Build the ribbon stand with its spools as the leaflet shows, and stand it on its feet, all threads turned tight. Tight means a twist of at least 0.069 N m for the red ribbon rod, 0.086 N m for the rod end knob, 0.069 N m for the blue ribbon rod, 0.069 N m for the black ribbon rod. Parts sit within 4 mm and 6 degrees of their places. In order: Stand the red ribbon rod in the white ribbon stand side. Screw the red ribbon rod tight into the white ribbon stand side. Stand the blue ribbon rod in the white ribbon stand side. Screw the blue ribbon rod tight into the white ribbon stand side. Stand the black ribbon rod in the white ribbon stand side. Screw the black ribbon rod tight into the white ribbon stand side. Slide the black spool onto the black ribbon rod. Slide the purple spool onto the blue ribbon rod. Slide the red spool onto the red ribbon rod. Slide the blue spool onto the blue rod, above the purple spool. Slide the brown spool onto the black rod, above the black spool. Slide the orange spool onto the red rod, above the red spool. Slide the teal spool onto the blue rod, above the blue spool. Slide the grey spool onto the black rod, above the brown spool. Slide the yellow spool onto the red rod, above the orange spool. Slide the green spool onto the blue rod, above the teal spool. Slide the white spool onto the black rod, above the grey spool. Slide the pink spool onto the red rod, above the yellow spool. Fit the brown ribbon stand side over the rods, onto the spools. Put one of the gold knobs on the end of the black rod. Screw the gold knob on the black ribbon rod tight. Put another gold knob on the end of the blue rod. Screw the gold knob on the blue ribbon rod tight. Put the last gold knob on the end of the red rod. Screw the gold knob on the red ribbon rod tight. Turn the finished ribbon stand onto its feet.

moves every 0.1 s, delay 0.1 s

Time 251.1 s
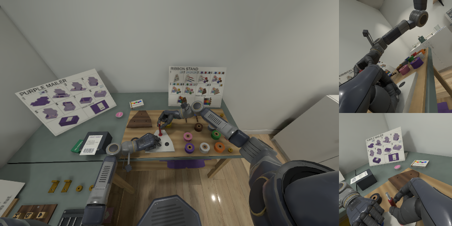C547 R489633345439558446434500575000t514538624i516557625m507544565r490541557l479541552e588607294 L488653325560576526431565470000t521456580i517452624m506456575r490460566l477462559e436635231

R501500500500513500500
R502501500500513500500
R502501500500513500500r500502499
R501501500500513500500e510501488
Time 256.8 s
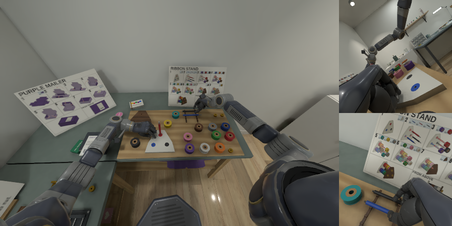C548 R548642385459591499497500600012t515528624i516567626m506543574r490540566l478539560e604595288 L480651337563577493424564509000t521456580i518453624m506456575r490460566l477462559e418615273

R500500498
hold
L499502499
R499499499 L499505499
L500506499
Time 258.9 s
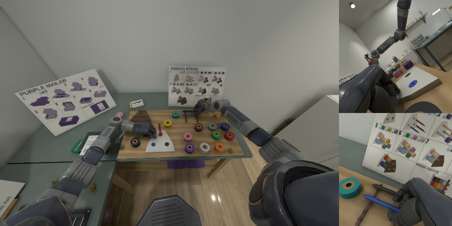C547 R548653386459591499497500600012t515528624i516567626m506543574r490540566l478539560e600600289 L479654338565576492425565510000t521456580i517451625m506456575r490460566l477462559e420615276

Li501507498
L501511498
hold
Li501508497
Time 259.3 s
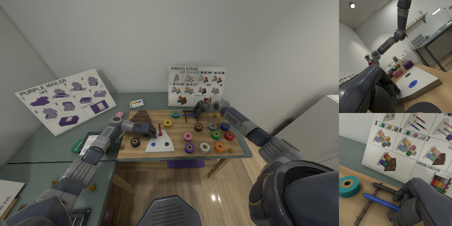C547 R548653386459591499497500600012t515528624i516567626m506543574r490540566l478539560e601599289 L479653338565576492425565510000t521456580i517451625m506456575r490460566l477462559e420615276

R499500500 Li501509497
Li502510496
hold
Li502511496
Li501510496
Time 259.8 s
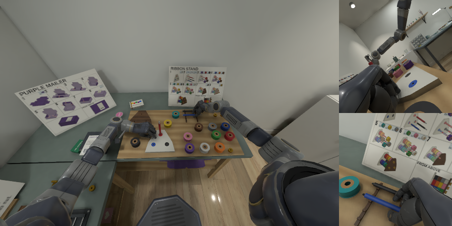C548 R548653386459591499497500600012t515528624i516567626m506543574r490540566l478539560e601599289 L479653338565576493425565510000t521456580i517449625m506456575r490460566l477462559e420615275

Li501511496
R500500499500501500500t501505500i500494500 Li502511496
hold
Ri500493499 Li502512495
Rt500504500i500493499 Li502512495
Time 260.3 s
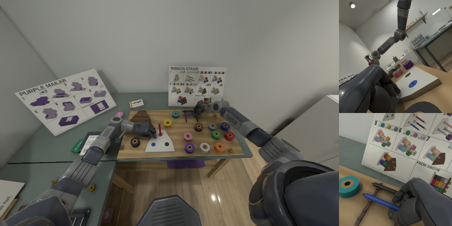C547 R548653386459591499498500600006t515532624i516562626m506543574r490540566l478539560e601599288 L479653338565576493425565510000t521456580i517450625m506456575r490460566l477462559e420615275

Rt500504500 Li502513495
Ri501496500
Rt500503499i500497499
Rt501508497i502492497m500500497r500501498l500501498
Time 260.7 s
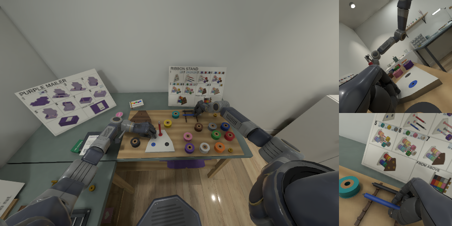C547 R548653386459591499498500600002t515534625i516558626m506543574r490540566l478539560e601599289 L479653338565576493425565510000t521456580i517451625m506456575r490460566l477462559e420615275

R499500500t501514495i502486494r500500497l501500497
Rt501515495m500500497l501501497 Li502512495
Rt501515495i502486495m500500497r500500497l501501497
Rm500500497r500500497 Li502513495
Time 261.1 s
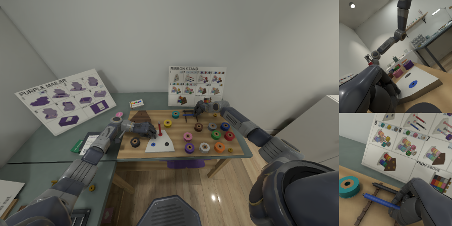C547 R548653386459591499498500600000t515535624i516556625m506544571r490540563l479540557e601599289 L479653338565576493425565510000t521456580i517451625m506456575r490460566l477462559e420615275

R499493500501498499500m500500497l500500498
R497481499502496498500m500500497r500500497l500500498
R490474492504490495500 Li502512495
R479476483508480490500m500500497r500501497l500501498e508488500
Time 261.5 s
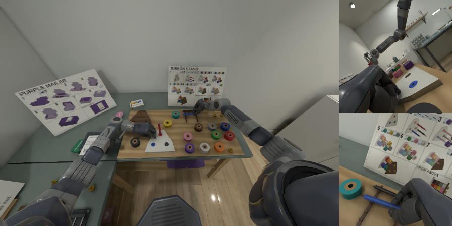C548 R547650386461592499495499600000t515535624i516556625m506544568r490540560l479540554e601598289 L479653338565576493425565510000t521456580i517452624m506456575r490460566l477462559e420615275

R471480477511473486500e507487502 L500511498
R469481475512471485500m500500497r500501498l500501498e506488502
R469482473512471485500e505487504
R469482473513471485500e503485507
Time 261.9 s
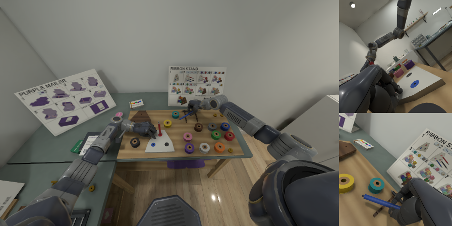C548 R535640375481598504453488588000t515535624i516556625m506544565r490541557l478541552e605593288 L479653339565576493425565509000t521456580i523454624m506456575r490460566l477462559e420614275

R469482474513470485500m500501498r499501499
R469483473512470485500
R470483473512471486500
R470483472514471488500e498483510
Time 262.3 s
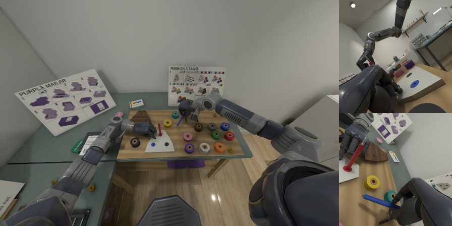C548 R524633366498598517421488560001t515535624i516556625m506545563r490542556l478541551e606586292 L479653339565576493425565509000t521456580i523454624m506456575r490460566l477462559e420614275

R470482471515470491500e500485507 Li496510495
R471482471516470495500e500492503 Li496510495
R472483471517470499500e502499498 Li495509495
R473484473518470503500e505505493 L499512495i494508496
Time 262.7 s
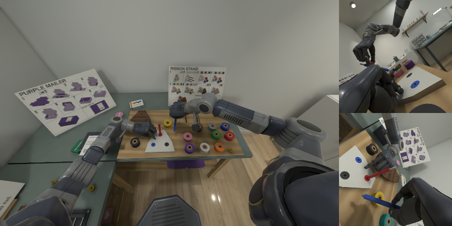C548 R512625354499592540402492516001t515535624i516556625m506545563r490542556l478541551e606580295 L480653339565576493425565509000t521456580i525455624m506456575r490460566l477462559e420614275

R474484474518470506500
R475485474518471507500
R476485476518471508500
R476486477518470509500
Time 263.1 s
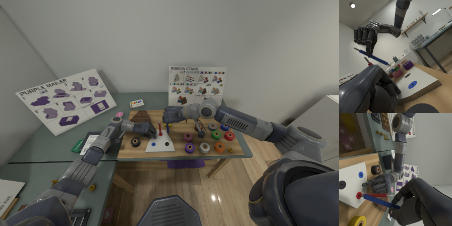C547 R498616342467574558408487463001t515535624i516556625m506545563r490542556l478541551e607585292 L479653338565576492425565510000t521456580i517452625m506456575r490460566l477462559e420615276

R476488477517470509500
R476492477517470509500
R478499481516474508500e481524501
R482507485513479506500e483517502
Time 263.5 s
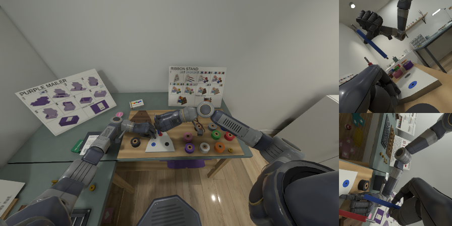C547 R486611331433552552435491425001t515535624i516556625m506545563r490542556l478541551e601599289 L479653338565576492425565510000t521456580i517452625m506456575r490460566l477462559e420615276

R487514489510484504500e486515500
R492519493507489503500t503514495r500501499 Li502512495
R495521496504494502500
R497522497502497501500
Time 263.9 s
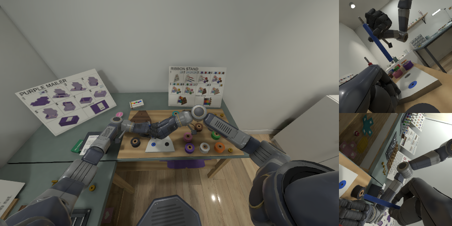C547 R480617327420541543453499412001t516535624i516556625m506545563r490542556l478541551e595606289 L479653338565576492425565510000t521456580i517452625m506456575r490460566l477462559e420615276

R499522499501498500500 Li502512495
R500522500e497506495
R500521500e498505495
R501520501e497506495
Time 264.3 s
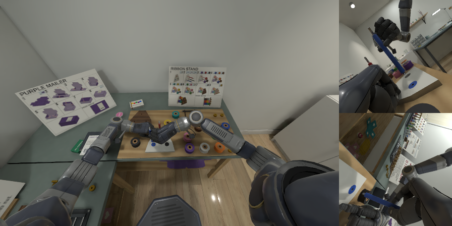C547 R480626326418540541455500411000t516535624i516557625m506545563r490543556l478541551e593611285 L479653338565576492425565510000t521456580i517452624m506456575r490460566l477462559e420615276

R501514501
R500507500
hold
hold
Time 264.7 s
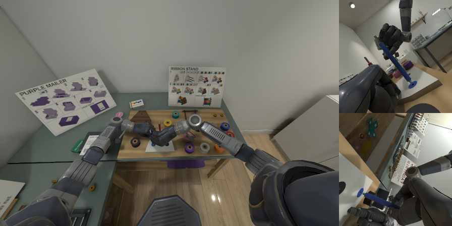C547 R480631326418540541455500411000t516535624i516557625m506545563r490543556l478541551e592613283 L479653338565576492425565510000t521456580i517452624m506456575r490460566l477462559e420615276

hold
R501501501
R501502501
R501502501
hold
R500501500t501514496i503485494
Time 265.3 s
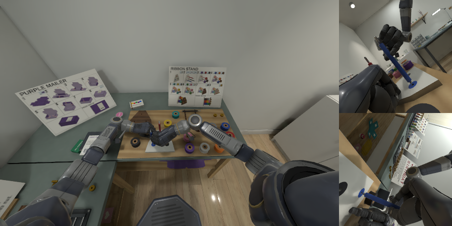C547 R480632326418541541455500411000t516535624i516557625m506545563r490543556l478541551e592613283 L479653338565576492425565510000t521456580i517452624m506456575r490460566l477462559e420615276

hold
hold
Li502511495
hold
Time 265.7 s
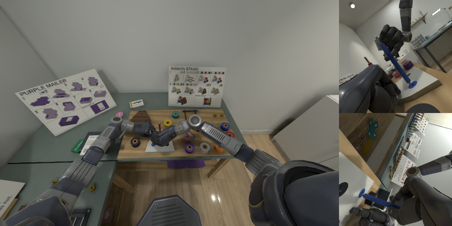C547 R480632326419541541455500411000t516535624i517556625m506545563r490543556l478541551e592613283 L479653338565576492425565510000t521456580i517452624m506456575r490460566l477462559e420615276

R499500499
R498500498
Li502511496
hold
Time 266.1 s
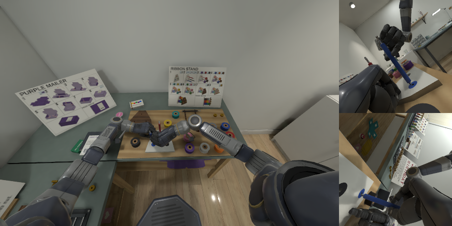C547 R480632326419541541455500411000t516535624i517556625m506545563r490543556l478541551e591613283 L479653338565576492425565510000t521456580i517452624m506456575r490460566l477462559e420615276

Li502512495
hold
hold
R501501501498500501500
R502501503496500503500
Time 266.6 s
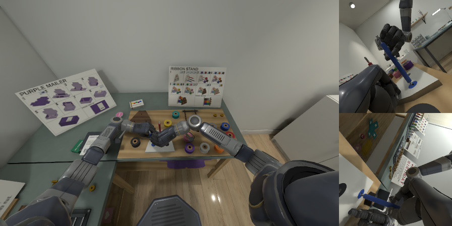C547 R479632326418541541455500411000t516535624i517556625m506545563r490543556l478541551e591613283 L479653338565576492425565510000t521456580i517453624m506456575r490460566l477462559e420615276

R502502502
R501503500499500501500
R500504500499500500500
R500504501 Li502511496
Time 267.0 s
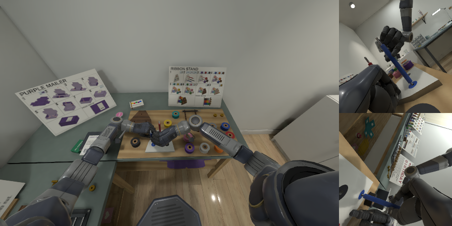C547 R480633326417540540455496411000t516535624i517556625m506545563r490543556l478541551e591615282 L479653338565576492425565510000t521456580i517453624m506456575r490460566l477462559e420615276

hold
hold
Li501509496
Li501510496
hold
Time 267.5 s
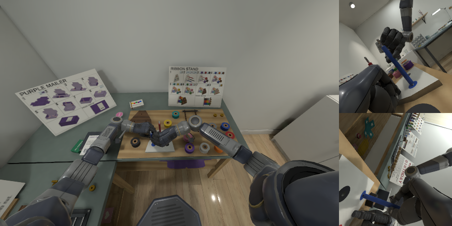C547 R480634326417540540455495411000t516535624i517557625m506545563r490543556l478541551e590615282 L479653338565576492425565510000t521456580i517453624m506456575r490460566l477462559e420615276

R501501500
Li501509497
hold
Li501508497
Rt503514495 Li500508497
Rt502507498i501492497
Rt500500501i500499500
Rt500498500i500501500
Rt500497500i500503500
Rt500496499i500503499
Rt500496500i499505500m500500502r500499502l500499502
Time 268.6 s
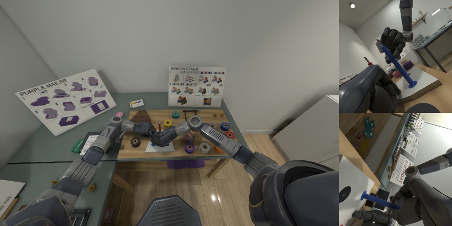C547 R480634326417540540455495411004t515533625i517559626m506545562r490543556l478541551e590615282 L479653338565576492425565510000t521456580i517452624m506456575r490460566l477462559e420615276

R499494501m500497504r500497503l501497503 L501510499
R499484501502500499500m500500505r500498506l501498505
R499478501501499493500i499501500m500498506r500499504l500499503e508479521
R498478501498498486500m500500507l500500502e507464536
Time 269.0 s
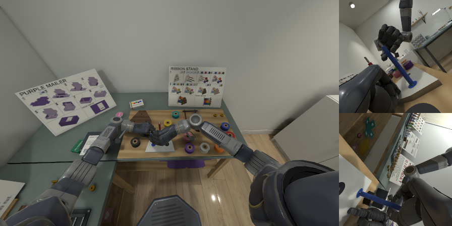C547 R480630326418541540455497411009t515530625i516564626m506544567r490540560l479539555e591614283 L479653338565576492425565510000t521456580i517452624m506456575r490460566l477462559e420615276

R497482502493497480500r500500502l500500502e499454546
R497486502489497475500m500501504r500500502e488448550
R497490502488497472500r500500502e476447548
R496491503488497472500r500500502l501500502e466450542 Li501508496
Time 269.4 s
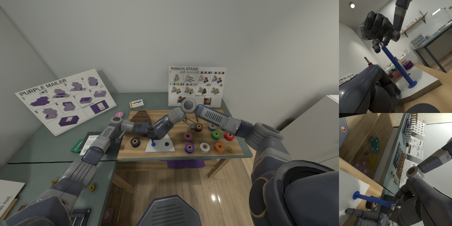C547 R480624327432566532458501409009t515529625i515564626m507543573r490540563l478539557e590595302 L479653338565576492425565510000t521456580i517452624m506456575r490460566l477462559e420615275

R495493503488497472500r500500502e458455535
R495496502488496471500r500500502e451461528
R495499502489496471500l500500501e446467521 Li501510496
R495500502490496472500r500500501
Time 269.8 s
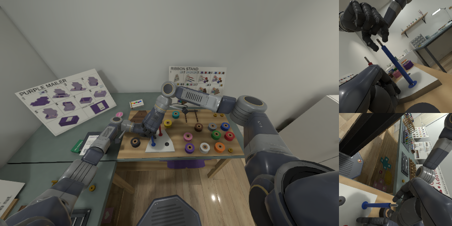C547 R479622327471595511465501406010t515529625i515564626m507544574r490540565l479539559e573574317 L479653338565576492425565510000t521456580i517451625m506456575r490460566l477462559e420615275

R496504502492495477500 Li499506498
R498510501495494486500 L502510499i500508497
R500511500498495493500 Li501510496
L503510499i501512496
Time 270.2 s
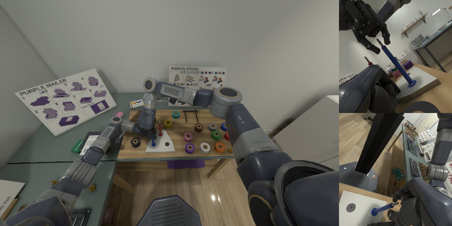C548 R479625327499600500472500404010t515529625i515564626m507544574r490540566l479539560e552568321 L479654338565576492425565510000t521456580i517449625m506456575r490460566l477462559e421615275

hold
Li501511496
Li502512495
Rt500506500i500495500 Li502512495
L502511499i502512495
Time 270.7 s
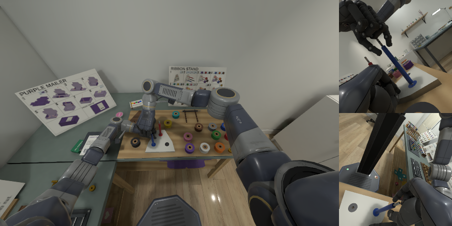C547 R479626327500600500473500404010t515529625i515564626m507544574r490540566l479539560e550568321 L479654338565576492425565510000t521456580i517451625m506456575r490460566l477462559e420615275

R500501501500501500500t500506500i501494500 Li502513495
Rt500505500i501494500
R501500500500501500500t500505500i500499500
R501500500t500504498i501494498
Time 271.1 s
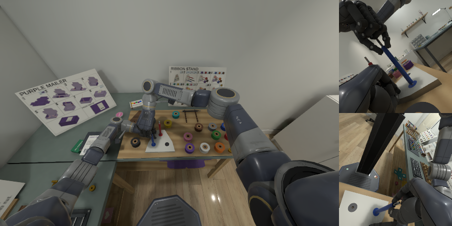C547 R479626327500600500472500404002t515535625i516560626m507544574r490540566l479539560e550569321 L479654338565576492425565510000t521456580i517451625m506456575r490460566l477462559e420615275

R501501501500501500500t501511496i502488496m500500498r500500498l500501498
Rt502516494i503482493m500500497r500500497l501500497 Li502512495
R501500500500512500500t502517494i503482493m500500497l501501497
R501500500500533500500i503481493m500500497r500500497l501501497e536500499
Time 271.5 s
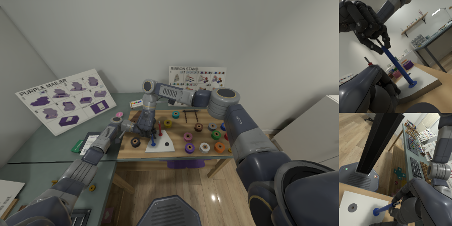C547 R479626327500600500471500404000t515536624i516558626m507544572r490540564l479539558e550569321 L479653338565576492425565510000t521456580i517452625m506456575r490460566l477462559e420615275

R501500501500547501500t502517494i503482493m500500497r500500497
R501500501500552501500m500500497l500500498e553497492
R501500500500552501500m500500497r500500497l500500498 Li503513495
R500500500500547501500e534479492
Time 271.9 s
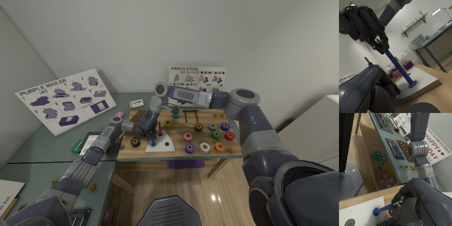C547 R478626327501600500421501439000t515536624i516558626m507544569r490540561l479540555e568568320 L479653338565576492425565510000t521456580i517452625m506456575r490460566l477462559e420615275

R500500501500542500500m500500497r500501497l500501498e522464494 Li501513494
R500500500501536500500 Li495512495
R500500500501530500500m500500497r500501498l500501498
R500500500500527500500e492460497 L499512495
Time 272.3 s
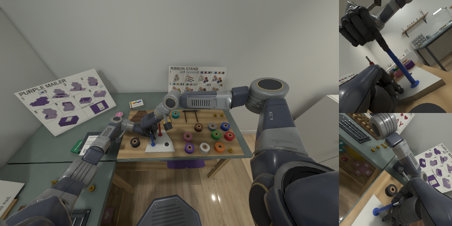C548 R478626327501600500400501499000t515536624i517558626m507544565r490541558l478541553e578555317 L480653339565576493425565509000t521456580i525454624m506456575r490460566l477462559e420614275

R500500500500526500500e488463497 Li494510495
R500500500500526500500t503518493m500501499r500501499e491483499
R500500499500527500500e497509503
R500500500500528500500
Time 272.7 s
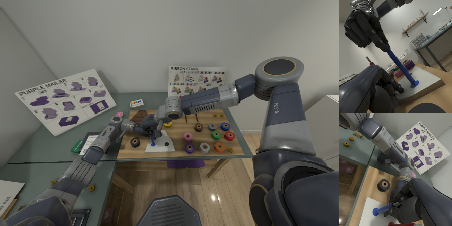C548 R479625327501600500407501538000t515536624i517558626m507544564r490541557l478541551e574542316 L480653339565576493425565509000t521456580i525453625m506456575r490460566l477462559e420614275

R500500500500529500500
R499500500500537500500
R499500500501546500500 Li494512494
R499500500501551500500e453511509
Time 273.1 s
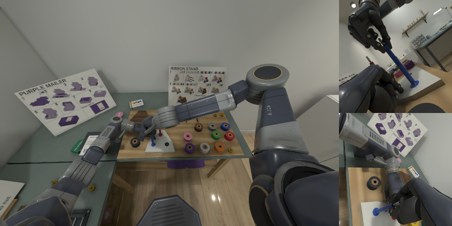C548 R479626327501600499429501570000t515537624i517558626m507545563r490542556l478541551e570548318 L479653338565576493425565509000t521456580i525453625m506456575r490460566l477462559e420614275

R499500501500554500500 Li495513494
R499500501500555500500e445513502
R499500501500555500500 Li498514494
R500500500500555499500e451506494 Li501513494
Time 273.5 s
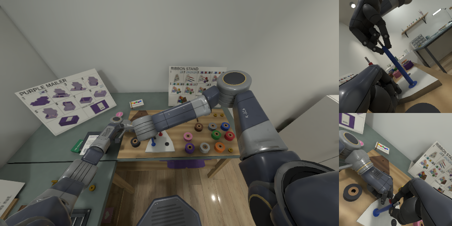C547 R479626327499600500510500600000t514536624i517557626m507545563r490542556l478541551e549554322 L479653338565576492425565509000t521456580i519452625m506456575r490460566l477462559e420615276

R500500500499554499500t505518494i502484494r499501499e454487490
R499500501500538499500e468485491
R499499501500516500500
hold
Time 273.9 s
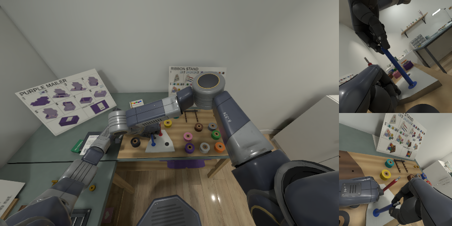C547 R479626327500600501573499568000t514536624i516557626m507545563r490543556l478541551e532553319 L480653338565576492425565510000t521456580i518454624m506456575r490460566l477462559e420615276

R501500501
Rt505516494i503485494
Rt502508498i501493498 Li500508497
R500500501499499500500t499500500i500501500
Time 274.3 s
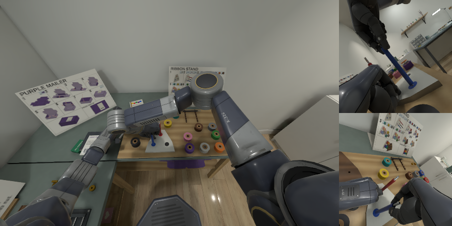C547 R479626327500600501575500566000t515536624i516557626m507545563r490543556l478541551e531553319 L480653338565576492425565510000t521456580i518454624m506456575r490460566l477462559e420615276

R500500501500484500500t499498500i499502500e508491501 Li502510496
R500500501500462500500t500497500i499503500 Li502510495
R501501501500449500500t501496500i500503500e534483505
R502501500499446500500t501496500i499504500m500500502r500499502l500499502e540480503 Li501511495
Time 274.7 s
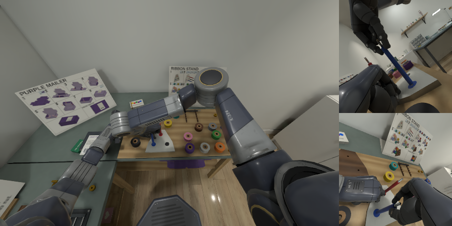C547 R479625327500600501562500578003t514534625i516559626m507545563r490543556l478541551e536549319 L480653338565576492425565510000t521456580i517452624m506456575r490460566l477462559e420615276

R502500499499446500500i500503500m500500504r500498506l500499503 Li501510496
R501500500500446500500t501499500m500499504r500499504l501497504e551488499 Li501509496
R501500500500446501500m499499507r501498504l501499505e551489495 Li501510496
R501500500499447501500m499500504r500499505 Li501511495
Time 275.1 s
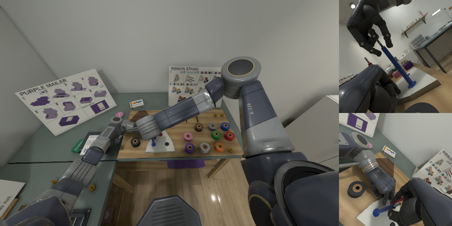C547 R479626328501600500475500597009t515530625i515564626m507545566r490541560l478540554e555543320 L479653338565576492425565510000t521456580i517451625m506456575r490460566l477462559e420615276

R501500500499456501500m500501504l500500503e533490491 Li501510496
R501500501500469501500m500500502r500501503 Li501511496
R500500500500476501500m500500502r500500502l500500502e505483493
R500500501499478500500m500500502r500500501 Li502512495
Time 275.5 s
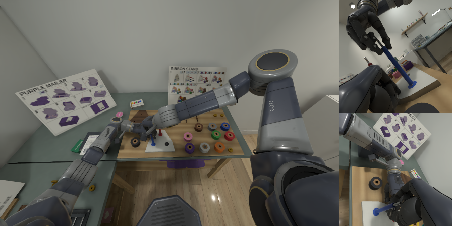C547 R479626327501600501421500562009t515530625i516564626m506544572r490540565l478539558e569538316 L479653338565576492425565510000t521456580i517452625m506456575r490460566l477462559e420615276

R500500501499478500500m500500502e504497498
R500500501500478501500e516520503
R501500501500477501500e524539505
R501501501500477500500e524551505
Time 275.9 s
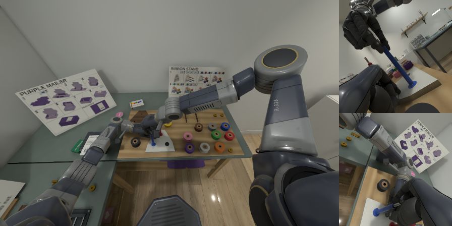C547 R479626327500600500405500532009t515530625i516564626m506544574r490540566l478539560e572537316 L479654338565576492425565510000t521456580i517452625m506456575r490460566l477462559e420615276

R500500500500476500500e515554504
R500500500500474500500e507551503
R500500500500466500500e496560501
R500501501501458500500e482555502
